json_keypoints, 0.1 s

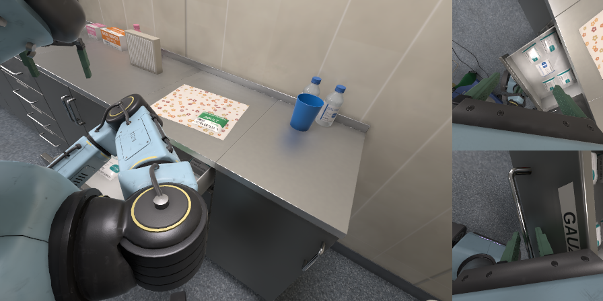R 299 15 40, 49 -20 -85, 61 -62 49, 31. L 515 16 386, 0 0 -100, 0 -100 0, 110. Camera -107 -254 656, 70 -24 -67, -22 -97 12
{"right": {"points": [240.8, 39.0, 142.3, 283.4, 31.1, 27.5, 314.6, -1.0, 52.8]}, "left": {"points": [515.4, 15.9, 505.7, 515.4, -49.2, 385.8, 515.4, 80.8, 385.7]}}

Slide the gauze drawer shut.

{"right": {"points": [240.8, 38.9, 142.3, 285.9, 28.6, 29.5, 312.2, 1.5, 50.8]}, "left": {"points": [515.5, 15.8, 505.7, 515.5, -49.2, 385.7, 515.5, 80.8, 385.7]}}
